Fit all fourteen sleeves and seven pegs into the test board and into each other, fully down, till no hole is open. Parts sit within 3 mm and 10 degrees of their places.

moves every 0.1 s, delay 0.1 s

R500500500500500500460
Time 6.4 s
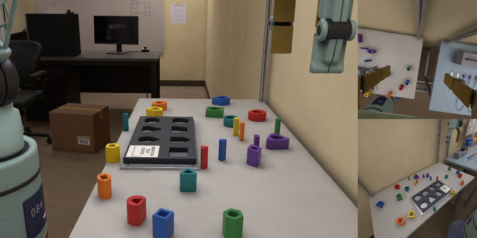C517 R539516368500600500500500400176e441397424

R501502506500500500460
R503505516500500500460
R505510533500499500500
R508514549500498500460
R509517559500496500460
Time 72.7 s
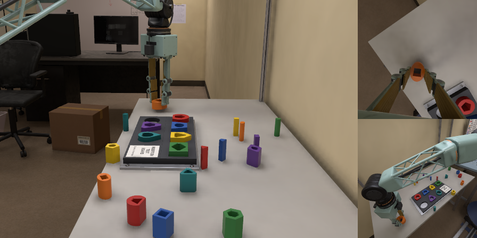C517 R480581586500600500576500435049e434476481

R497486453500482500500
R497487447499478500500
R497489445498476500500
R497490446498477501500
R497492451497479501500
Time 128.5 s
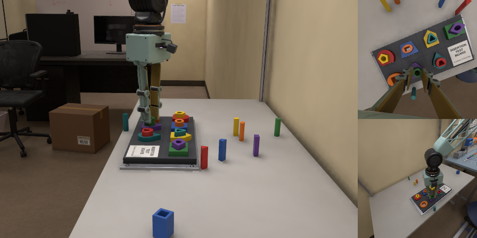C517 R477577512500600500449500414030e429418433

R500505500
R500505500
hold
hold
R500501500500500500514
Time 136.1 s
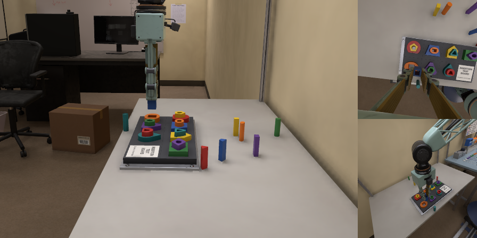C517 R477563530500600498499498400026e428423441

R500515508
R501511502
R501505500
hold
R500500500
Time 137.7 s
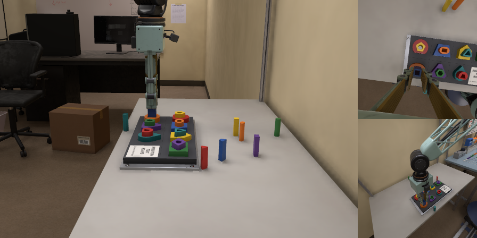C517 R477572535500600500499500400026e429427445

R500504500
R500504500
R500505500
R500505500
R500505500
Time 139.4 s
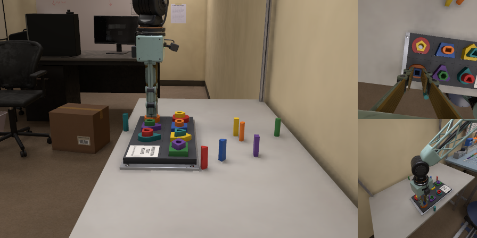C517 R477579535500600500499500400027e430430448

R500499500
R500497500
R500490500
R498483498
R487474493500504500500
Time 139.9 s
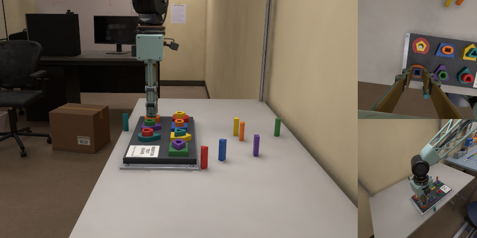C517 R477577535500600500499500400034e430429447

R475471487500509500500
R465480482500511500500
R463494480500512500500
R467504482499510501500
R475507486499506501500
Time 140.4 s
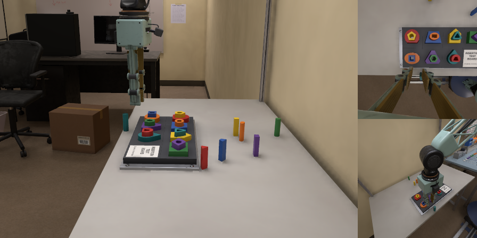C517 R464567528501600501483501401034e420417438

R486509493499503501500
R494509497
hold
R500502500499500501500
hold
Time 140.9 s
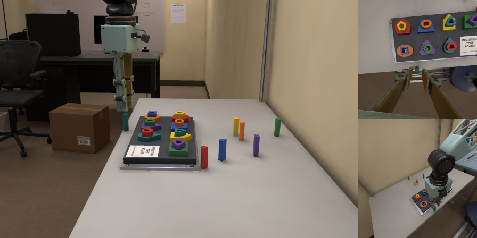C517 R456571524501600501477501403034e417416437

R500501500
hold
hold
R500505500
R500510500
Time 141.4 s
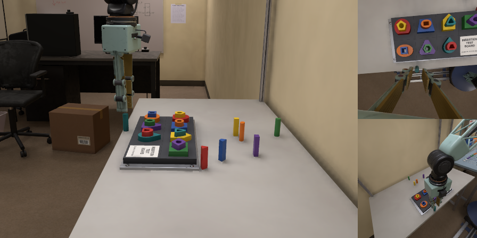C517 R456571524500600500477500403034e417416437

R500513500
R500513500
R500510500
R500506500500500500473
R500502500
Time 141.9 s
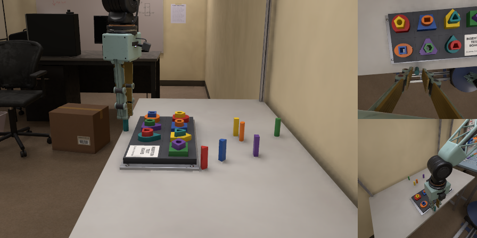C517 R456577524500600500477500403034e418418440

hold
hold
hold
hold
R500498500
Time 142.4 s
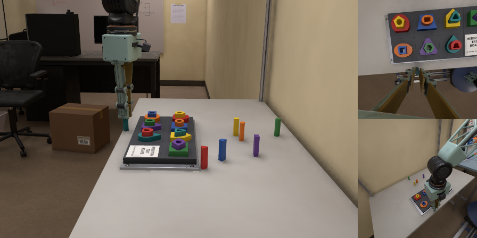C517 R456577524500600500477500403015e418419440

R502491499500499500500
R506482497500495500500
R516476491500483500500
R524474486500472500500
R528477484500469501500
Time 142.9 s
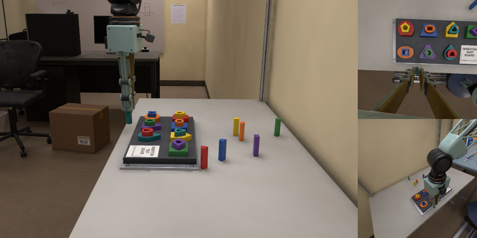C517 R461569521501600500495500400015e419416436

R526480484499470500500
R524485486499473499500
R521489488499477499500
R519495490499484499500
R515500491499490499500
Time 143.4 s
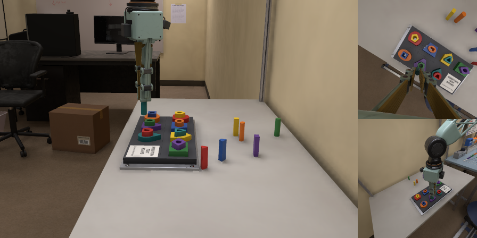C517 R474560514499600501544501410015e424412428

R509505494
R503506498
R500505501
hold
hold
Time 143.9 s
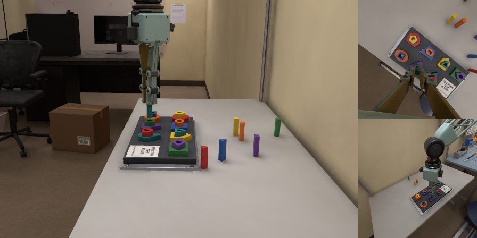C517 R477563512500600500549500413015e426413428

hold
hold
R500500500499499500500
R499501500498499499500
R499502501
R499502501498500498500
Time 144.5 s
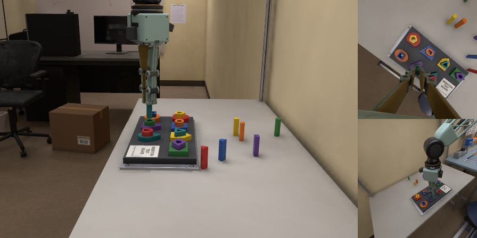C517 R477563512501600498549498413015e426413428

R500503500
R499505500
R500506499
R500505500
R501505500
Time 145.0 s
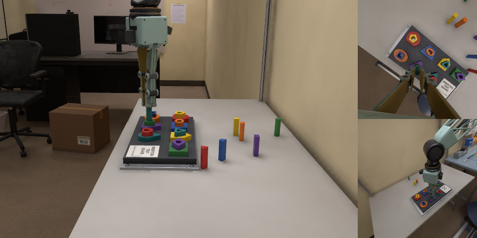C517 R476565512502600497549496413015e425414430

R500505500
R500505500
R500505500
R500505500
R500505500
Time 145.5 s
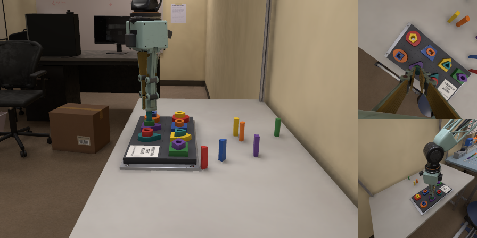C517 R477568512502600497549496413015e426415431

R500505500
R500505500
R500505500
R500505500
R500506500
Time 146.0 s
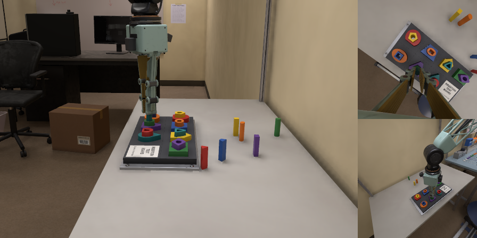C517 R477571512502600497549496413015e427416432

R500505500
R500505500
R500505500
R500506500
R500506500
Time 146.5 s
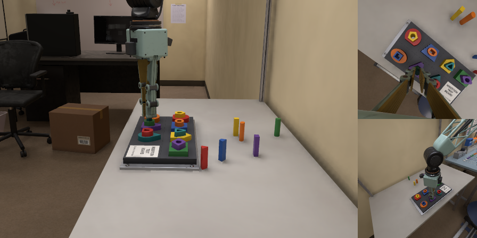C517 R477573512502600497549496413015e427417434

R500505500
R500504500
hold
R500501500
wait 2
R500500500500499500514
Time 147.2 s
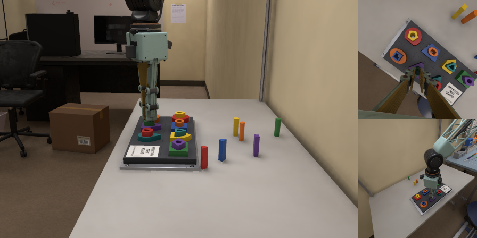C517 R477575512502600497549496413015e428418435

R500500500500499500509
hold
hold
R500498500
R500496500
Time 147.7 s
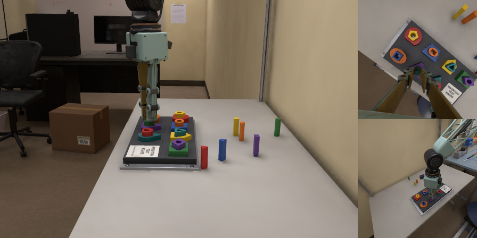C517 R477575512502600497550496414024e428418435

R500490500
R501482498500500500510
R505470492
R511464483500499501500
R521475469501498501500
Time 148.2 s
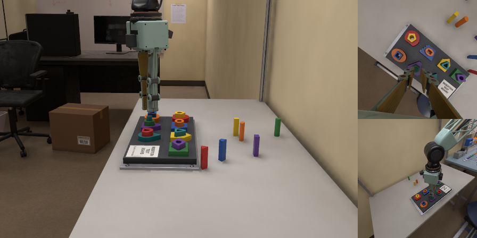C517 R478565510503600497550496414027e426414430

R529493456501497502500
R533503449501496502500
R533503447501496502500
R532502448500496501500
R534503449499496500500
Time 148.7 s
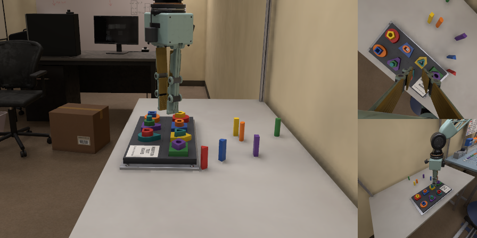C517 R493562485499600501556501417034e432407414

R533503450499496499500
R532503450498497499500
R529503455498497499500
R525505462498497499500
R517511472
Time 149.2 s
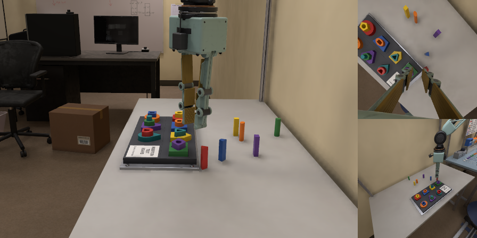C517 R510564459499600502562502421034e440404400

R511517482
R506517492
R502512498
R500506500
hold
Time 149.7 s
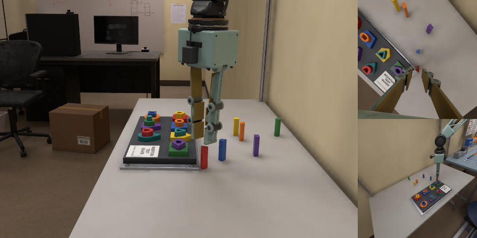C517 R514571453499600501562501422034e446406398

R500500500
hold
hold
hold
R500505500
R500510500
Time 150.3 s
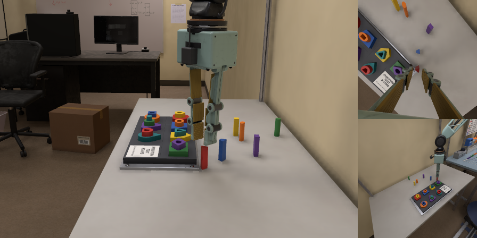C517 R514571453500600500562500422034e445407399

R500513500
R500513500
R500510500
R501506500
hold
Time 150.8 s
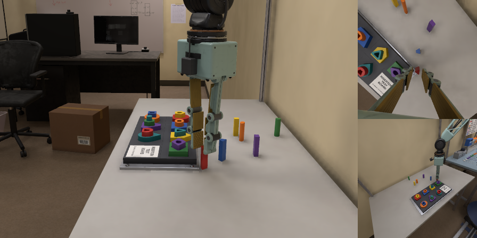C517 R514577453500600500562500422034e448409401

hold
R500500500500500500474
hold
hold
hold
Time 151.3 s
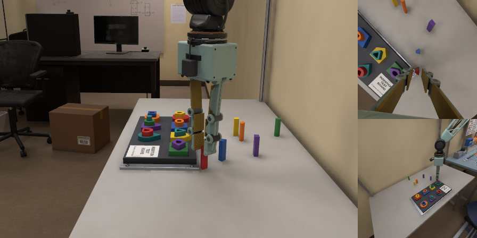C517 R514577453500600500562500422026e449409401

hold
hold
R500499500
R499492500
R499482501
R499467503500501500500
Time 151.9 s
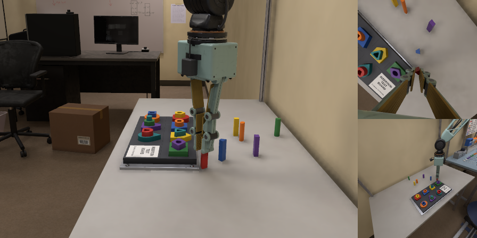C517 R514576453500600500562500422014e448409401

R498458507500502500500
R491461521500504500500
R485473536499505501500
R481488546499506501500
R480497548500506501500
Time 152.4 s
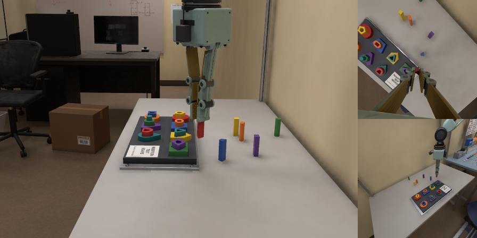C517 R511558461501600500558500418014e438403399

R481501544501505500500
R483502539501504501500
R486502533502503501500
R489505528502502501500
R492509519
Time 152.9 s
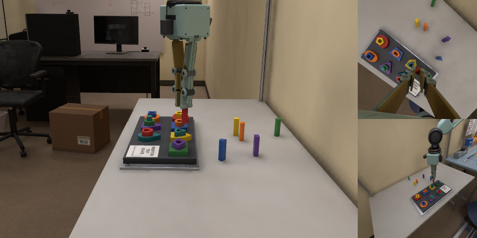C517 R502557483500600499550499413014e435407411

R495513511501501500500
R498511505
R499508502
R500504500
hold
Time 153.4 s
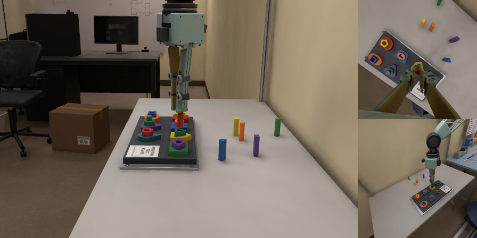C517 R499562489500600499549499413014e436410416

hold
hold
R499502500
R498503500499500499500
R498504500498500499500
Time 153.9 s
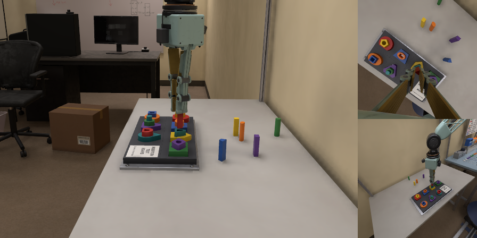C517 R499563489500600500549500413014e436410416

R499504500
R500506500
R500506500
R500505500
R500505500
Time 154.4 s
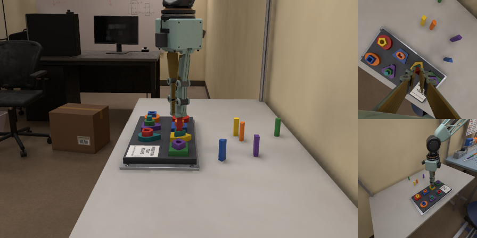C517 R499566489501600498549498413014e437411418

R500505500
R500505500
R500504500
R500505500
R500505500
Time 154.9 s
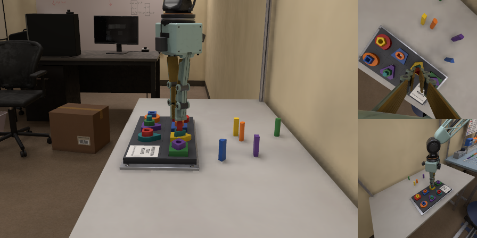C517 R499568489501600498549498413014e438412419

R500505500
R500505500
R500506501
R500506500
R500505500
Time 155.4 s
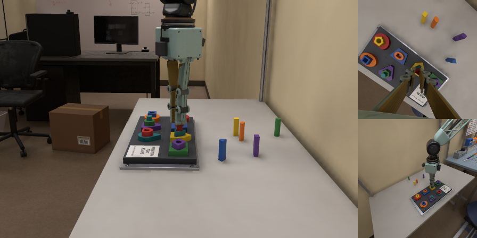C517 R499571489501600498549498413014e438413420

R500505500
R500505500
R500506500
R500505500
R500505500
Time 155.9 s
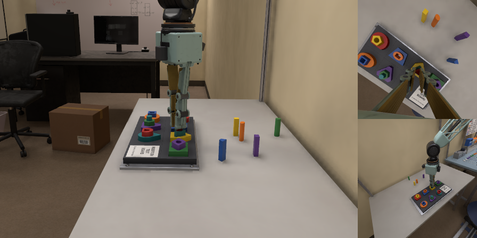C517 R499574489501600498549498413014e439414421

R500504500
R500503500
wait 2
R500501500500500500514
R500500500500500500509
hold
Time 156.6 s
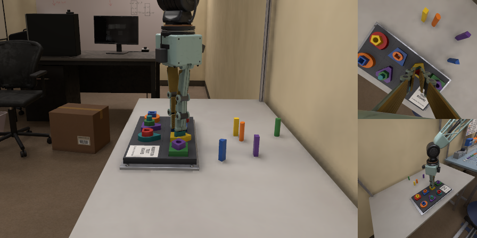C517 R499575489501600498549498413016e440415421

R500499500
R500498500
R500496500
R500489500
R501480499500499500509
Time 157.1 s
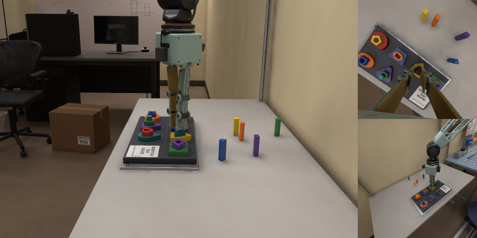C517 R499574489501600498549498413023e440415421

R508466493500495500500
R517461486500490500500
R532477474501485501500
R544502464501482502500
R548516461501481502500
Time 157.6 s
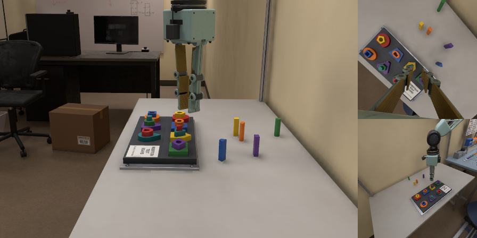C517 R508560481501600500563499423032e438409412

R541514465500483500500
R533513472500488499500
R525515480499492499500
R515514489
R506513496499499498500
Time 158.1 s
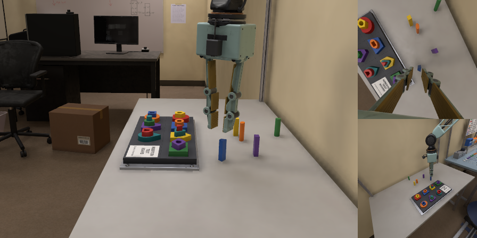C517 R527568466498600501580502440032e452413406

hold
hold
hold
hold
R500506500500499500500
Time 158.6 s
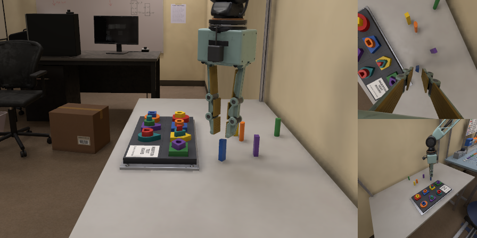C517 R527571465500600500580500440032e454415406

R500511500
R500514500
R500512500
R500510500
R500507500500499500468
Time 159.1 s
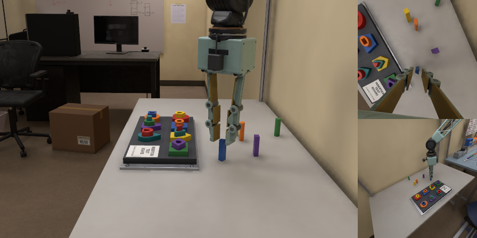C517 R527576465500600500581500441032e456417408

hold
hold
hold
hold
hold
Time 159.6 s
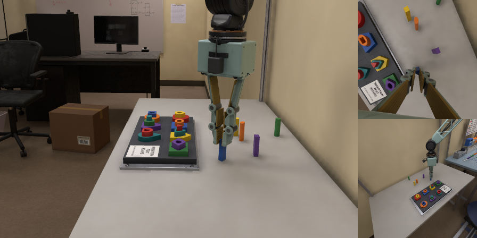C517 R527577465500600500581500442012e456417409

R500499501
R498491501500501500500
R494482503500504500500
R484478507500516500500
R476482511500528500500
R474486512499535500500
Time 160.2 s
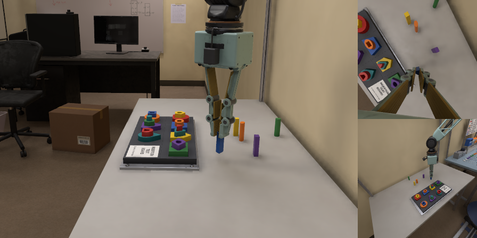C517 R524571467500600501574500433012e452414407

R477490511500536501500
R478493510500536502500
R478494509500537502500
R478495510500536501500
R478495510500536501500
